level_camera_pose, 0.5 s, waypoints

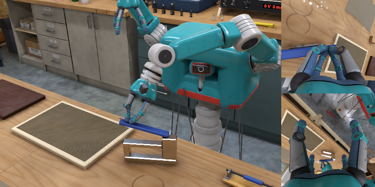R -59 357 1233, 0 100 0, 80 0 -60, 126, tips 0 -73 123, 72 0 123, 0 72 123, -72 0 123. L -60 537 864, -48 81 -33, -66 -59 -47, 2, tips 0 8 124, 8 0 124, 0 -8 123, -8 0 124. Camera 696, -2 46 89, 100 5 0
R485589558500600500580500440126t500500500i500500500m500500500r500500500 L485634466452581467434441453002t500500500i500500500m500500500r500500500

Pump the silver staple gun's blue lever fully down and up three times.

L484650466452581467434441453000t500499499i497500497m500501499r502500499
